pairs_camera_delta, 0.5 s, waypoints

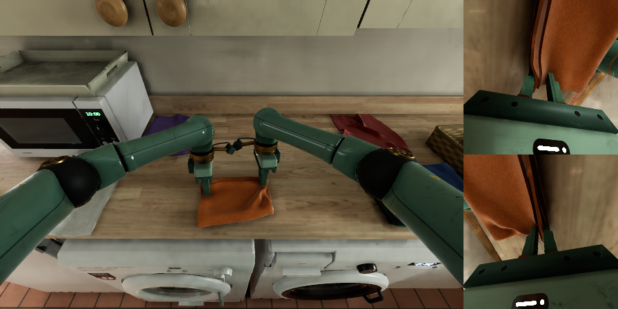R 104 85 652, 2 83 56, -10 -56 82, 12. L -81 109 631, 2 82 57, 9 56 -82, 23. Base. Head 0 46. Camera 1465, 0 -70 -72

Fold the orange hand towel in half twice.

R: position x=-1 y=-9 z=+7 rotation rx=+10.9 ry=-0.7 rz=+0.7 grip=+33 | L: position x=-1 y=-8 z=+6 rotation rx=+10.9 ry=-0.7 rz=+0.7 grip=+23 | base forward=+0 left=+0 turn_left=+0.0
